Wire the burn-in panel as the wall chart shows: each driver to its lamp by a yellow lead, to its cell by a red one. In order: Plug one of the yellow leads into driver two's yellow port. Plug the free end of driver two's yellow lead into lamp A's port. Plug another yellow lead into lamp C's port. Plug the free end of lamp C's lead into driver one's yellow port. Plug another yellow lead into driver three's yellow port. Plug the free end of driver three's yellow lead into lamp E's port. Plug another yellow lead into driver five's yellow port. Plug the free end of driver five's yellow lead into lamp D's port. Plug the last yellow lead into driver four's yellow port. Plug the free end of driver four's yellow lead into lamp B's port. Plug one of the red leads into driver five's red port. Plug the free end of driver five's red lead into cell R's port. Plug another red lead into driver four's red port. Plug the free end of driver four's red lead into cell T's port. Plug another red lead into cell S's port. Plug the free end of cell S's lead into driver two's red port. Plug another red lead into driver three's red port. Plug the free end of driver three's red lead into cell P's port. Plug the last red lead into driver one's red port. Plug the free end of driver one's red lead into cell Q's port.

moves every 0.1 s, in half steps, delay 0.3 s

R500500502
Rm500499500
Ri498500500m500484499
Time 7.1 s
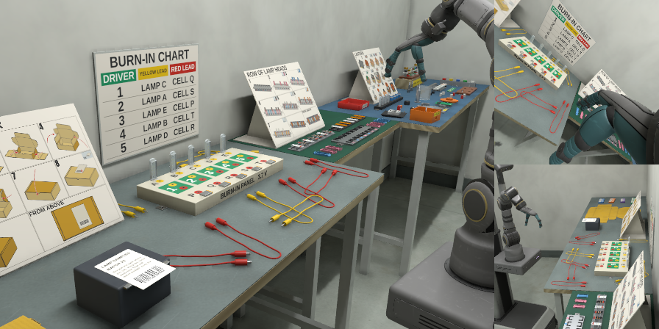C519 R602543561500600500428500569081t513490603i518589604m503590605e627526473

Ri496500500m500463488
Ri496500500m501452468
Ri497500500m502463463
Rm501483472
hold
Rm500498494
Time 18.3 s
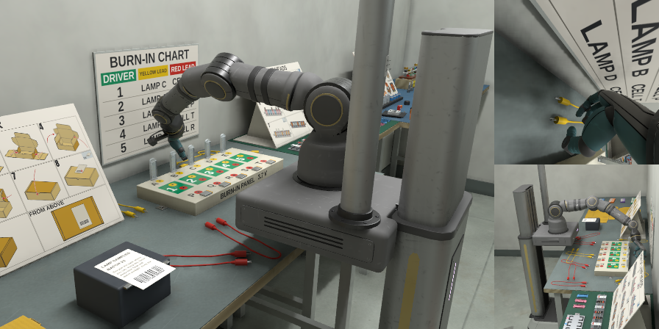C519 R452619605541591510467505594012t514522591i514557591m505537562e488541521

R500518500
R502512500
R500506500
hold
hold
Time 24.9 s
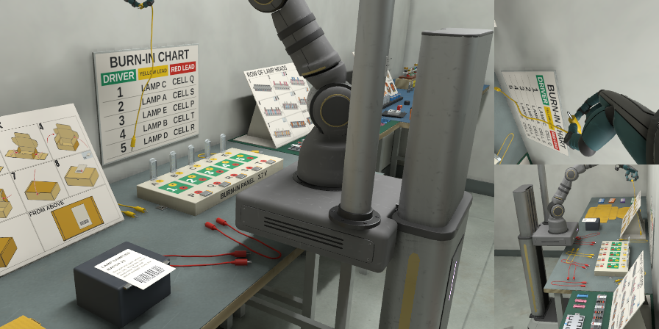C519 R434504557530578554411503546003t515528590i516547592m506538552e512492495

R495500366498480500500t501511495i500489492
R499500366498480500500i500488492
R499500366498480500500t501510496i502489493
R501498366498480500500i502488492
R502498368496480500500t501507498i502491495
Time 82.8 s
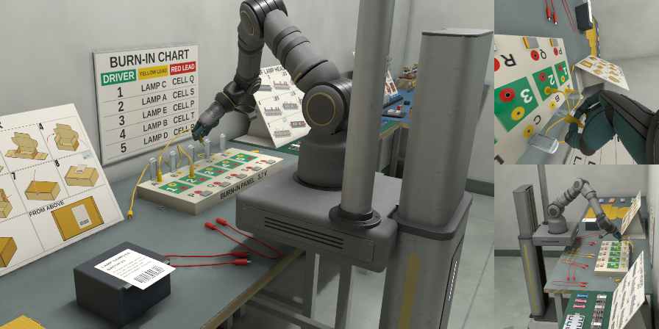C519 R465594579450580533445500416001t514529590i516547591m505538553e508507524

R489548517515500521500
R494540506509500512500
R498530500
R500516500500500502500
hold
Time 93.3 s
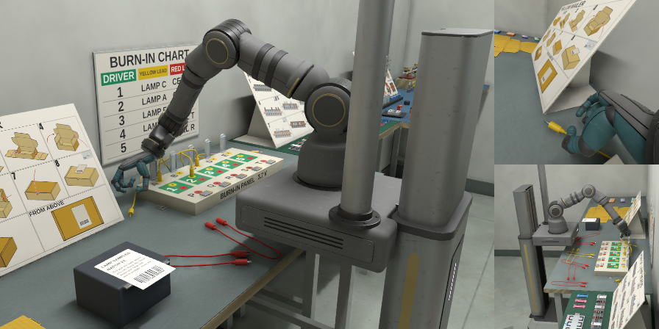C519 R430615524507586450401500485012t514523591i514557591m505536562e490522513

hold
R503508488
R505516474
R506526464
R504530466502500500500
R505532474
R503532484
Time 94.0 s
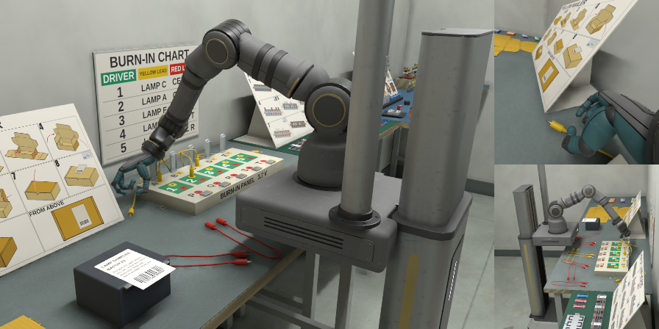C519 R430616522507586450401500485012t514523591i514557591m505536562e489522512

R502530492
R502526498
R500520500
R500512502
R500506502
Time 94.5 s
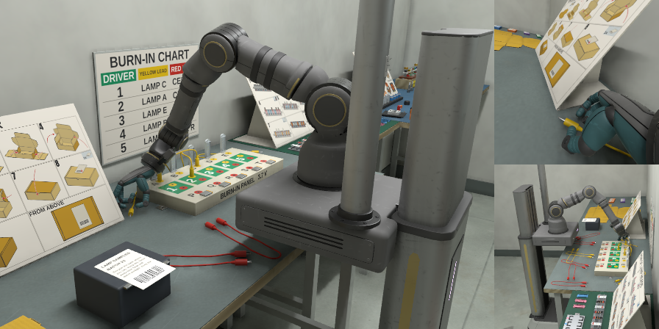C519 R431623517507587451401500485012t514523591i514557591m505536562e488524511

hold
hold
R502500502t500504500i501495500
R502498502
hold
R500498500i500495500
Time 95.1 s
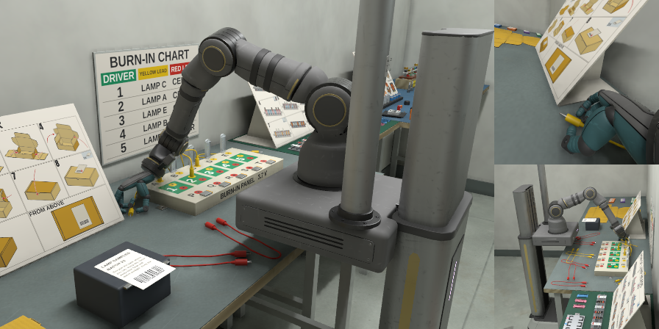C519 R431626517507587451401500485012t515523590i514557591m505536562e487526512

Rt500502500
R500498500i500495500
Rt500502500
Rt500505497i501494497m500500499
Rt501512493i503488492m500500497
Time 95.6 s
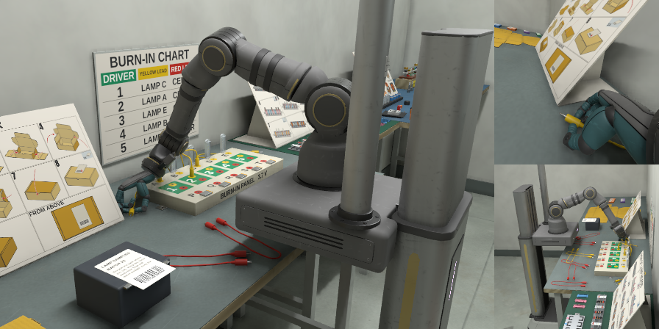C519 R431626517507587451401500485004t515527591i515550592m505536562e487525512

Rt502518488i504483487
R500494502t502517490i504484489m500500497
R500488502t502518489i504482488m500500497
R500478500
R500470500m500500497
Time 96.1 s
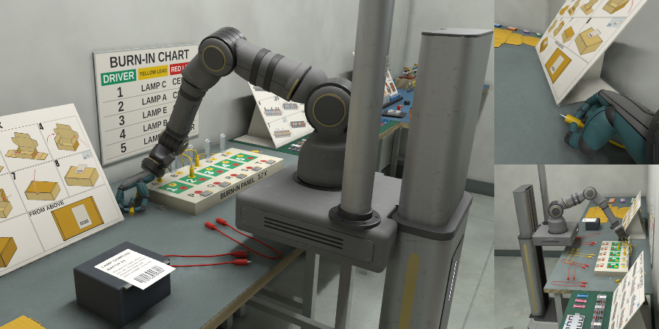C519 R431626517507587451401500485001t515529590i515548591m506537560e488525511

R500462500
R502460500
R502460500i504482487m500500498
R500466502
R500476502
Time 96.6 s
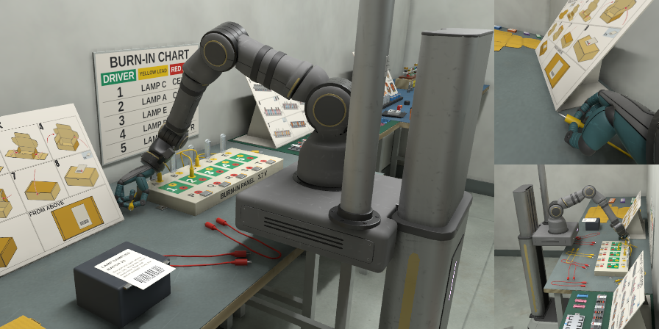C519 R431621517507587451401500485000t515529590i515547592m506537556e489522511

R500484502m500501498
hold
hold
hold
R500486500504498500500
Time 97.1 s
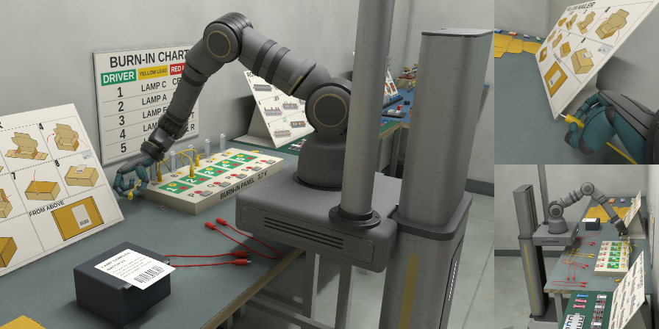C519 R431615517507587451401500485000t515529590i515547592m506537554e490518509

R502472502508494502500t502516491i503484489
R504444504518486503500t502514492i503485490
R506422508526480507500i503486490
R511404513534474508500t502513492i503486491
R515398517537472510500t502513493i503487491
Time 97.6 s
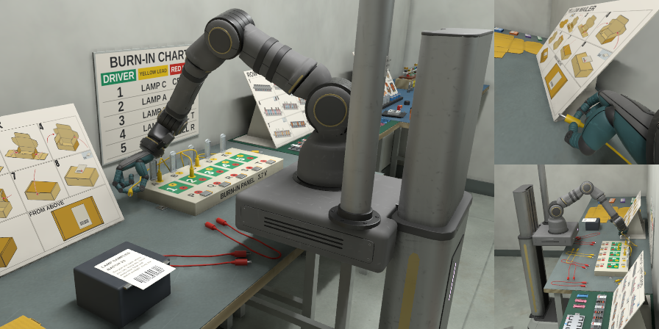C519 R431612517508588454401500483001t515529590i516547592m506538553e491516508

R519404525537470512500t502512493i503487492
R521418529537470512500
R522444531535470514500
R521468529535472516500
R524486531533472518500
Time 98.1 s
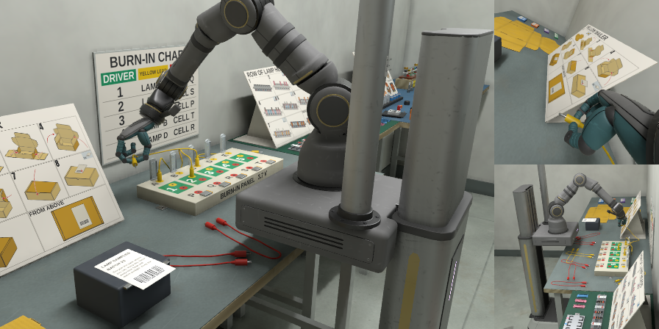C519 R434592521507598479406499465001t515529590i515547591m506538553e500503501

R526496531533472520500
R526500531531470521500
R526500531531470523500
R524500531529472525500
R526500533529472527500t501511494
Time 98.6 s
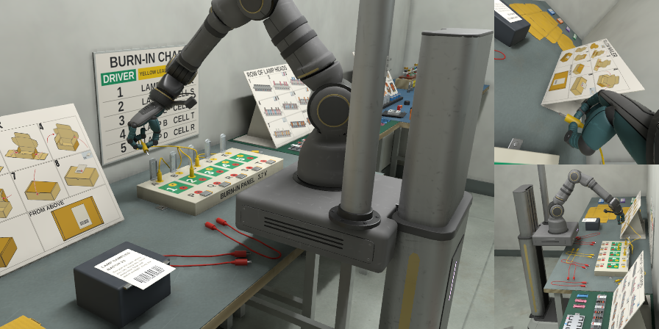C519 R438587529495600505416499445001t515529590i515547591m506538553e507496500

R526502533527472527500
R526502533527470527500
R526502535525472529500t501512494i502488492
R526502535524472531500
R526506533522472533500
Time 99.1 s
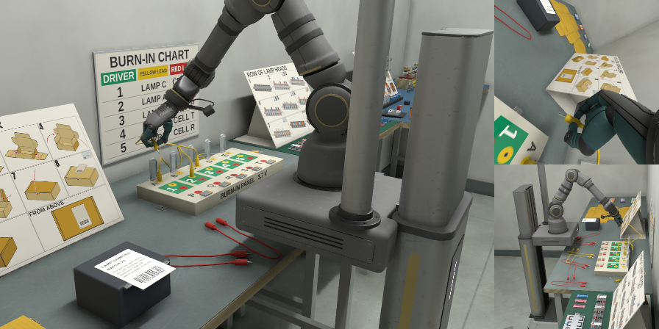C519 R443587536474594523430498428001t515529590i515547591m506538553e512493502

R526512533522470533500e489514527
R523528529520470533500
R519546527518470535500
R515566519516472535500
R511576513514474533500
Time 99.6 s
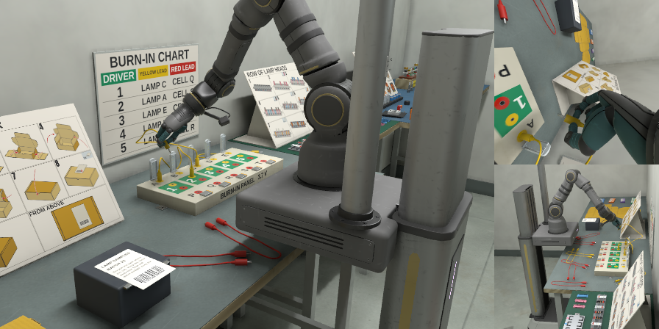C519 R448588543447580529448497415002t514528590i518547591m506538553e514493506

R506572508511478527500
R504562504507484520500
R502544502t503512494i500488493
R502528500
R500514500
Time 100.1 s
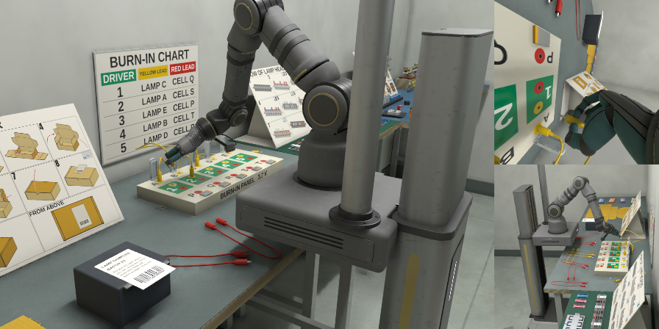C519 R449601546425562524466496406001t514529590i518547591m506538553e506504518

R500506500502500500500
hold
hold
hold
R498502500t503512494i501489493
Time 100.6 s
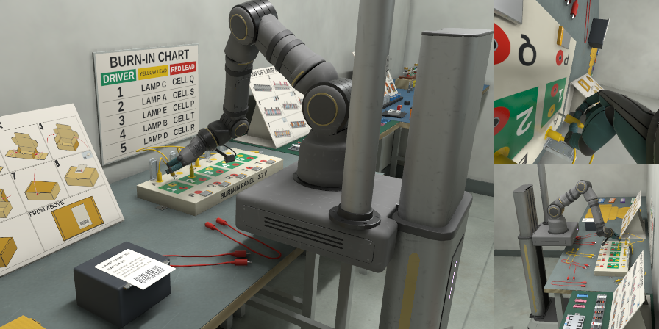C519 R450606546423559523469497405001t515528590i517547591m506538553e503510522

R498506500
R496510498
R498514500
R498516500
R500516500
R500512500
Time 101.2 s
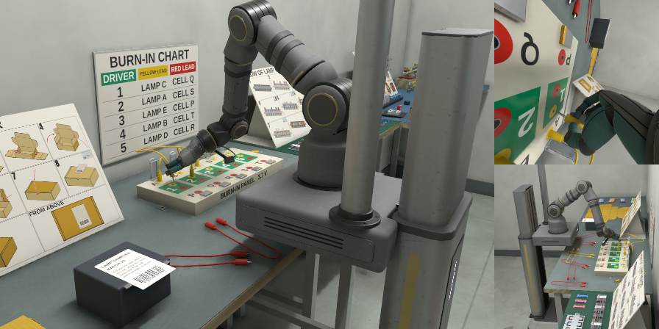C519 R449607546423559523469497405002t515528590i517547591m506538553e503511522

R500510500
R502510502
R506512500
R508512500
R510514500t504512494
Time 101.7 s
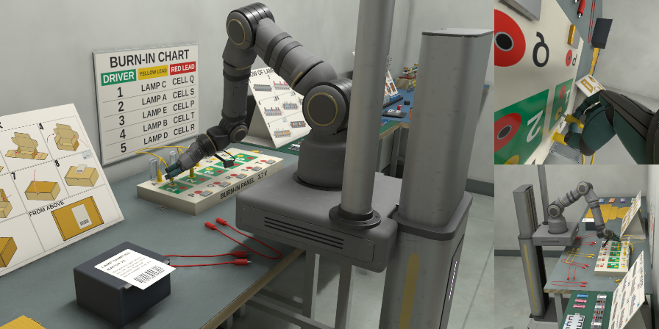C519 R449610546423559524469497405001t515528590i517547591m506538553e502513523

hold
hold
Rt503512494
hold
hold
